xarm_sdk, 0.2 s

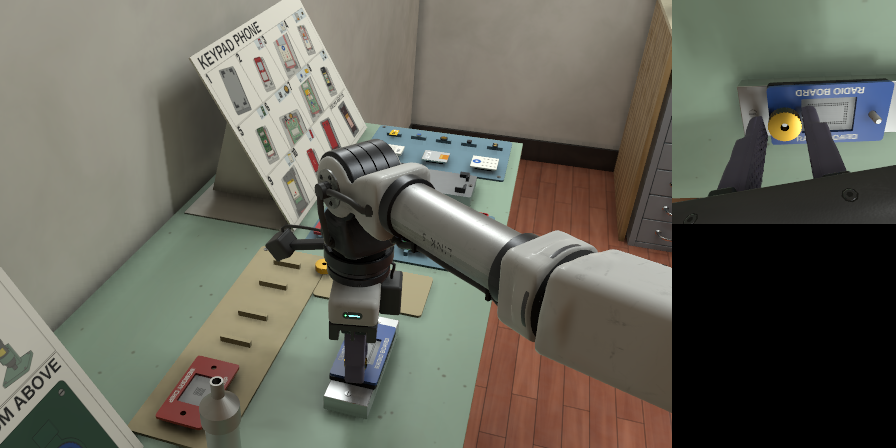R 713 108 48, -1 1 -100, 18 -98 -1, 30. Base. Camera 570 638 563, 26 -81 -53, -95 -30 1
arm.set_servo_cartesian([713.1, 108.3, 47.7, -179.6, 0.4, 10.7])
arm.set_gripper_position(233)
base.move(0.0, 0.0, 0.0)

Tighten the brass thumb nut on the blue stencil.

arm.set_servo_cartesian([713.4, 107.8, 48.6, -179.6, -0.1, 39.9])
base.move(0.1, 0.0, 0.0)
